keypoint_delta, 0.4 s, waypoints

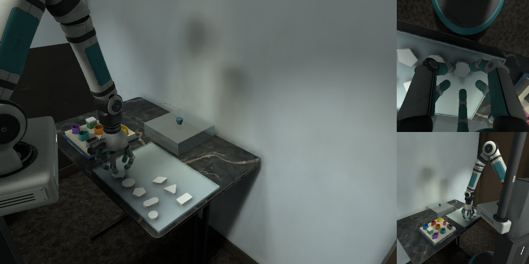R -277 640 812, -1 100 0, -12 0 99, 56, tips 0 -36 146, 34 -11 146, 21 29 146, -21 29 147, -34 -12 146. Base. Camera 1455, 2 51 86, 100 -4 0

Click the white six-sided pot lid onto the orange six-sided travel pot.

R501525496504499495502499504t500501500i499500500m501500500r501499500l500500500 B500500500
